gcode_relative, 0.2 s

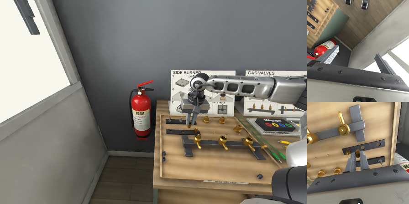R 385 -394 100, 1 0 -100, 52 85 0, 13. L 455 101 476, 0 0 -100, 0 100 0, 110. Base. Head -29 32. Camera 119 -43 463, 75 -41 -52, -48 -88 0

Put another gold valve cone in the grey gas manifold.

T1 G91 G1 X-33.5 Y-19.3 Z20.8 A0.0 B0.0 C0.0 S9.3
